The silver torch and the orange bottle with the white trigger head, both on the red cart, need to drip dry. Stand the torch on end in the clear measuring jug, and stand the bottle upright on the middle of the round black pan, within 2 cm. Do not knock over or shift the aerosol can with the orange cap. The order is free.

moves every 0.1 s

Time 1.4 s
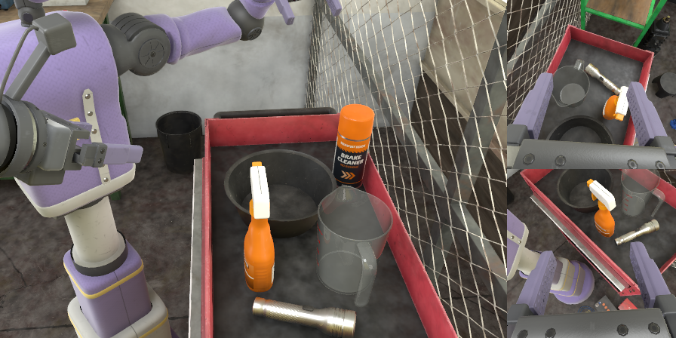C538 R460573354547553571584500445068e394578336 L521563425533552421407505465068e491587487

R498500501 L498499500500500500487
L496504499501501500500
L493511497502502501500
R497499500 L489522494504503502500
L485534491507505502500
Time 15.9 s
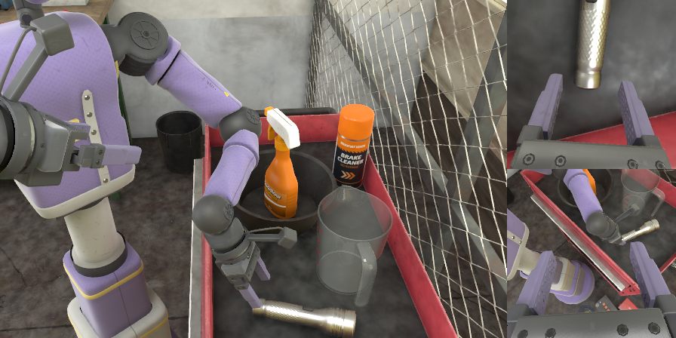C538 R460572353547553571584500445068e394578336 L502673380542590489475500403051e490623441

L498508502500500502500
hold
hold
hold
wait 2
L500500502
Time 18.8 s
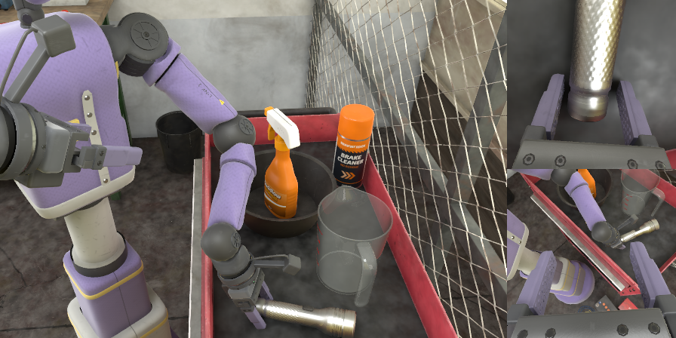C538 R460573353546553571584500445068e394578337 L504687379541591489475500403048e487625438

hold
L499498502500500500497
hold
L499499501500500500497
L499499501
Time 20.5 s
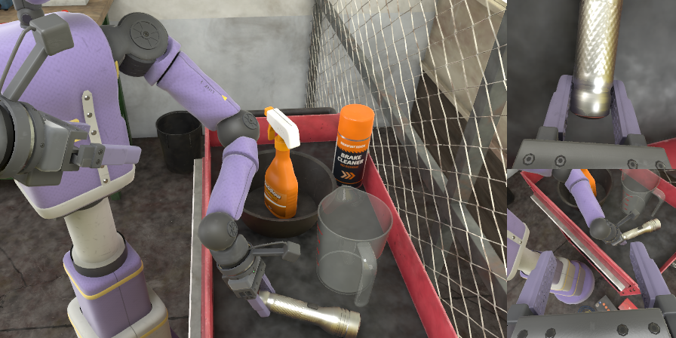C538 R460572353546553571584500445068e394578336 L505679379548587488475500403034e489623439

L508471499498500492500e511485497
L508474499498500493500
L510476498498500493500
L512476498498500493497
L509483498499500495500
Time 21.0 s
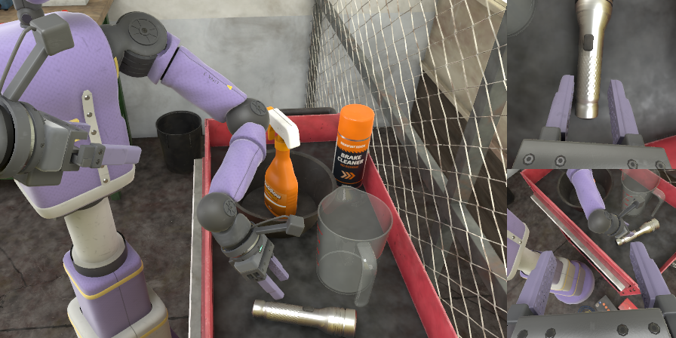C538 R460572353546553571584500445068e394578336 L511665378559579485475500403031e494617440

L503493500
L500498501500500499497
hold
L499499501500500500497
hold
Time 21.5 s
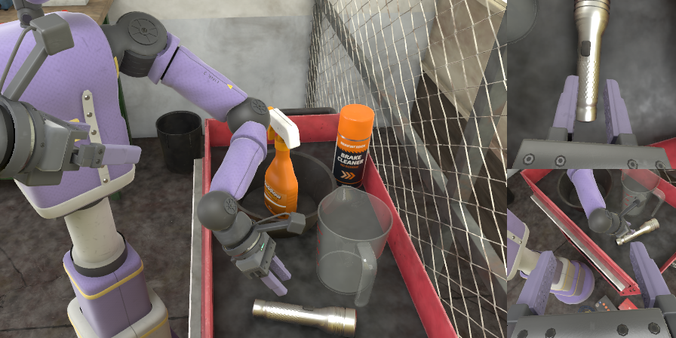C538 R460572353546553571584500445068e394578336 L512664378560579485475500403023e494617439

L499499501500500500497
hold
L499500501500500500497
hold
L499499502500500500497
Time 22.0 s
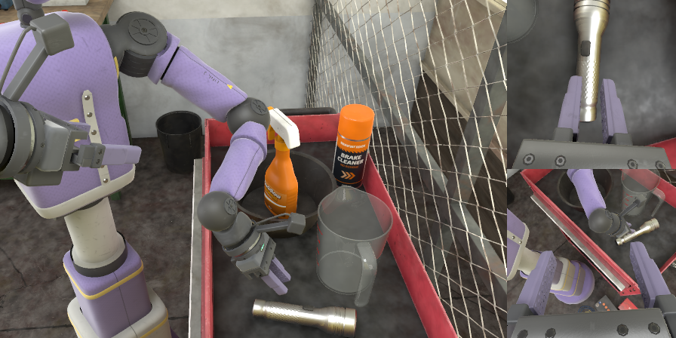C538 R460572353546553571584500445068e394578336 L512664378560579485475500403014e494617439

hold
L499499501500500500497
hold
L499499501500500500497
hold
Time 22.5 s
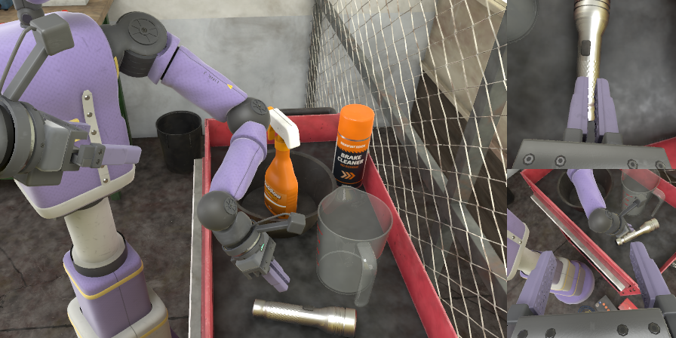C538 R460572353547553571584500445068e394578336 L512664378560579485475500403006e494617439

L499499501500500500540
L497501502500500501540
L494505503500499503540
L490510503501498506537
L485514504502498509500
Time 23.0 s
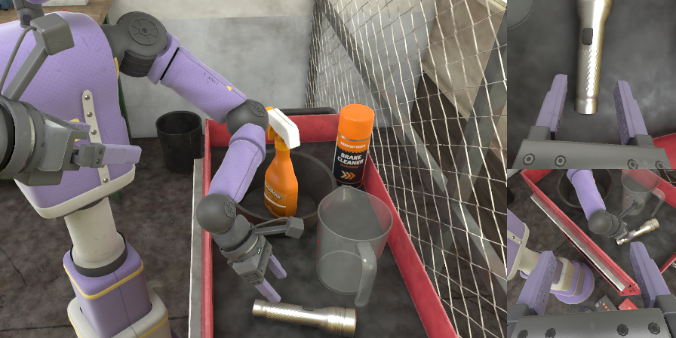C538 R460572353546553571584500445068e394578336 L509667378555583487477500403050e493618439

L482519504502498511500
L482524505503497512500
L488526504502497509500
L496526502501499505500
L501522501
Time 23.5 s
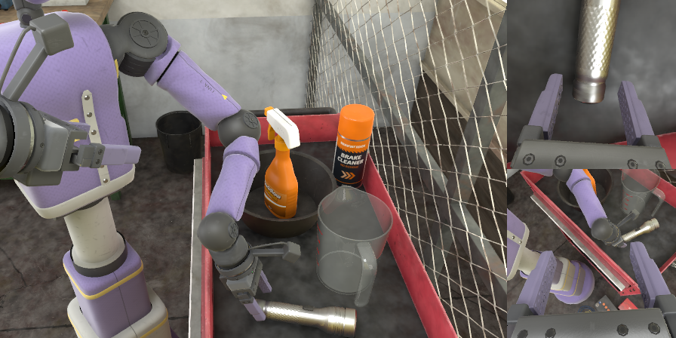C538 R460572353547553571584500445068e394578336 L503681379541591492481500402051e490622438

L502516501
L501512501
L501510501
L501506501
L500502501
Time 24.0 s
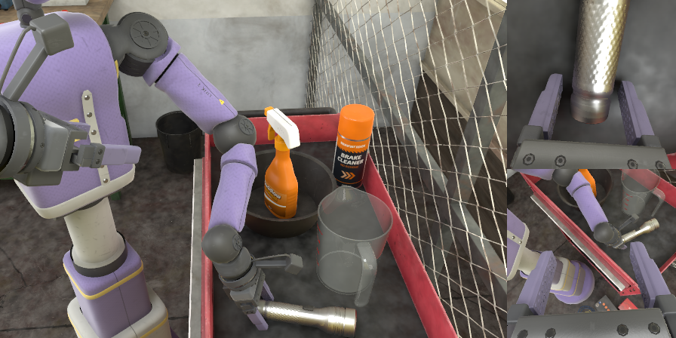C538 R460572353547553571584500445068e394578336 L504687379541591492481500402051e487624436

hold
L499499501500500500496
hold
L499499501500500500496
hold
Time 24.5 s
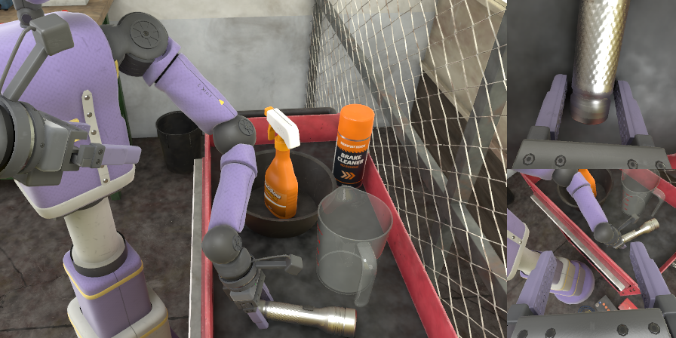C538 R460572353547553571584500445068e394578336 L504687379541591492481500402043e487624436

L499499501500500500496
hold
L499499501499500500496
hold
L500499502500500500496
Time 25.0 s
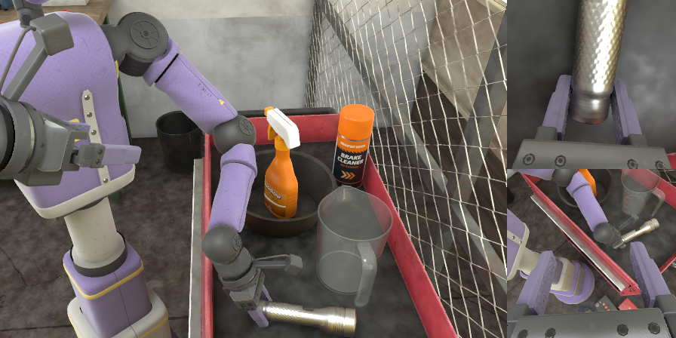C538 R460572353547553571584500445068e394578336 L504687379541591491480500402034e487624436

hold
hold
L499499501
L499499501500500500496
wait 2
L501491501499500498500
L503482500499500495500
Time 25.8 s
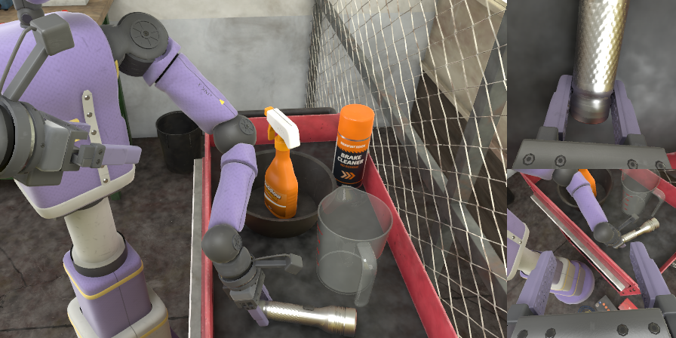C538 R460572353546553571584500445068e394578336 L504686379542590491480500402034e488624437

L506474500499500492500
L506470500498500492500
L507471500498500492500e509488498
L508475499499500492500e510485495
L510476498499500493500
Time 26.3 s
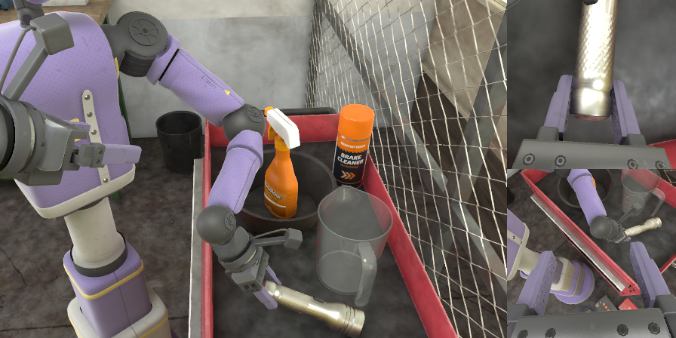C538 R460572353547553571584500445068e394578336 L508672378554583489481500402033e493618437

L512475498498500493500
L513475498498500492506
L514476499498500492500e506488496
L514478498498500492500e507485495
L514480498499500493500e506487495
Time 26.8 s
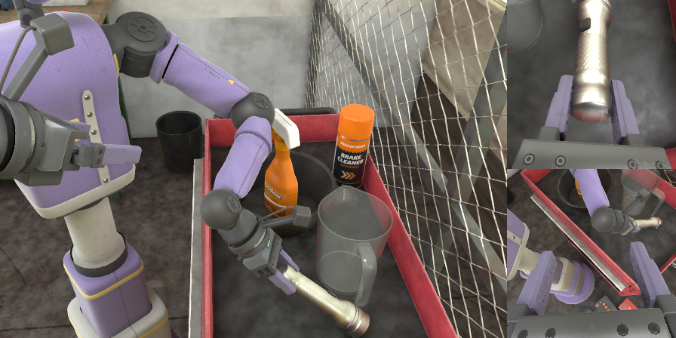C538 R460572353547553571584500445068e394578336 L516659377565575487481500402032e496612437

L515481498499500493500
L517481497498500493500e504490496
L517483497498500493500e504487495
L516485498499500493500
L516487498499500495500
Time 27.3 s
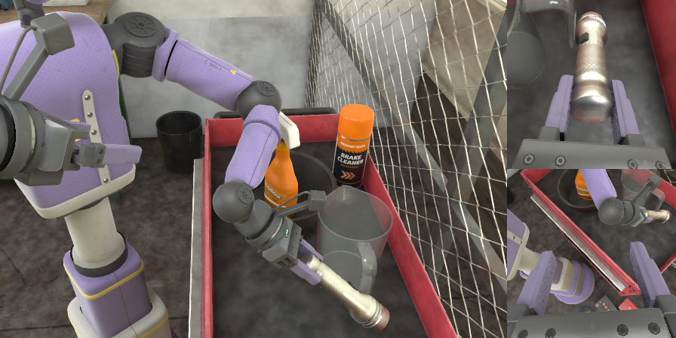C538 R460572353546553571584500445068e393578336 L526650375573566486481500402032e499606436

L517488498499500497500
L518489497
L518490497
L518491497
L518492497
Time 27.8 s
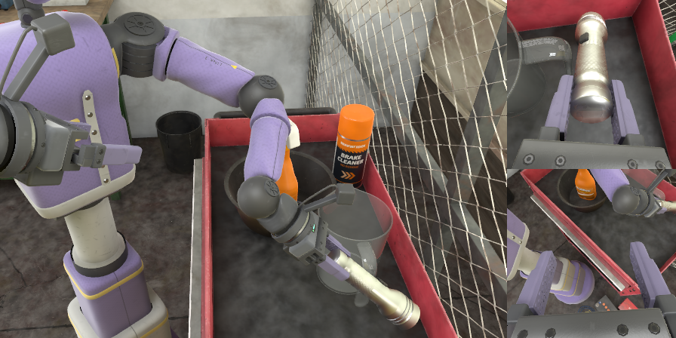C538 R460572353547553571584500445068e393578336 L536646373575565485481500402032e500603436

L517494497
L513495498
L506496500
hold
hold
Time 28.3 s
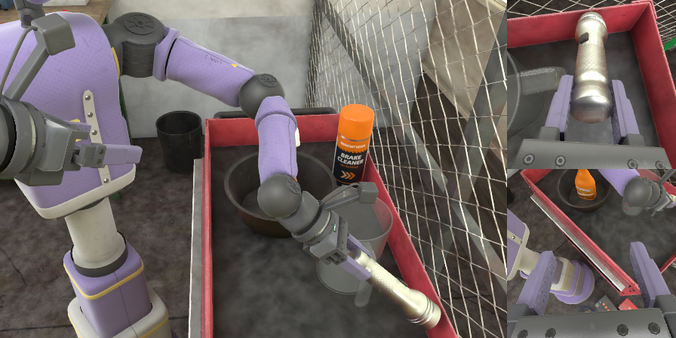C538 R460572353546553571584500445068e393578336 L543644372575565485481500402032e500602434

hold
hold
L498499501500500499500
hold
hold
L497498501
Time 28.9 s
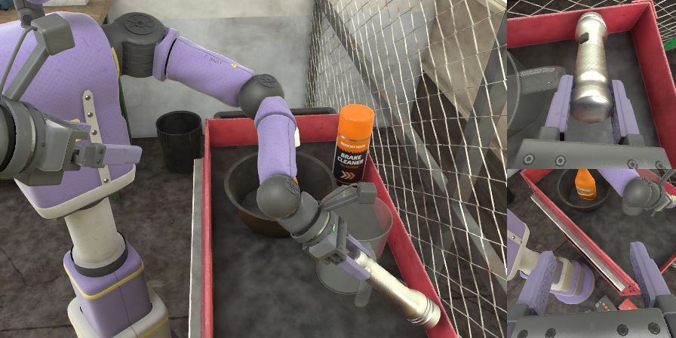C538 R460572353546553571584500445068e393578336 L543644372575564485481500402032e500602434

hold
hold
L499492501500500502492
L498485502501500504500
L497477504502501507500
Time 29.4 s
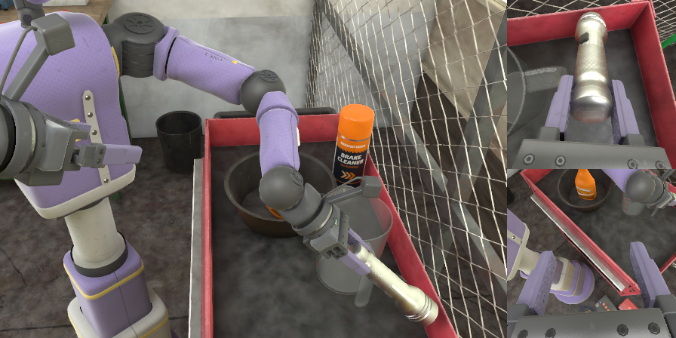C538 R460572353546553571584500445068e393578336 L542640372571569486480500402032e500601434

L497469505502501511500
L498462505503501514500
L497458505504502515500
L497456505504502515500
L497457506504501515500
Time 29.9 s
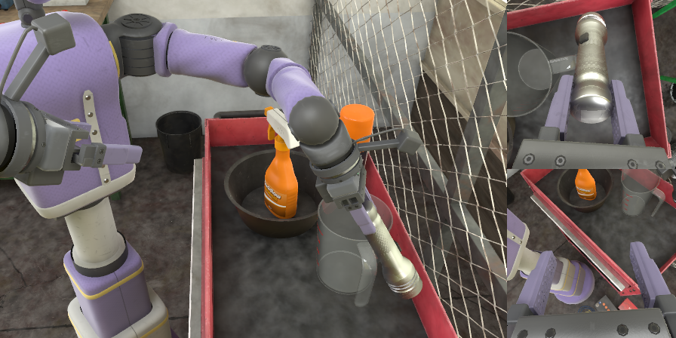C538 R460572353546553571584500445068e393578336 L542619374548587490478501403032e502589434

L497458509504501515500
L497462513503501515500
L498468520503501515500
L499475528504502515500
L501485537504502515500
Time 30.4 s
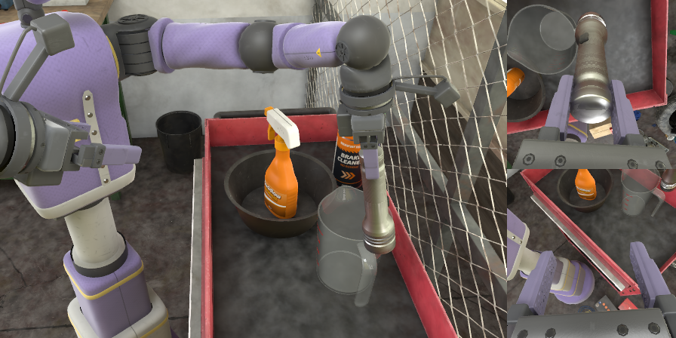C538 R460572353546553571584500445068e393578336 L541602385519598496475501403032e500576429

L503494544503501514500
L503500544503501512500
L502503539503501510500
L501504529502500507500
L499503519501500504500
